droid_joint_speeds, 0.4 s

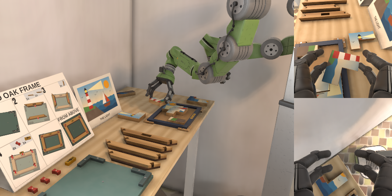R joints -25 -27 88 36 99 142 -30, 429 -145 135, -5 -47 -88, -99 10 0, 48, tips 18 -32 131, 18 32 131, -18 31 131, -18 -32 130. L joints -11 14 18 69 71 160 -53, 487 263 95, -21 61 -77, 94 33 0, 91, tips 18 54 147, 18 -53 147, -18 -46 147, -18 46 147. Torso joints 753. Base. Camera -523 1113 570, 74 -57 -34, -60 -80 2

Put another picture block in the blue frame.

[0.01, 0.03, -0.02, -0.02, 0.00, -0.01, 0.00, 0.62, 0.000, 0.000, 0.000, 0.000, 0.000, 0.000, 0.000, 0.000, 0.000, 0.000, 0.000, 0.000, 0.00, 0.02, -0.02, -0.01, 0.02, -0.02, 0.02, 0.28, 0.000, 0.000, 0.000, 0.000, 0.000, 0.000, 0.000, 0.000, 0.000, 0.000, 0.000, 0.000, 0.000, -0.003, -0.001, -0.001]
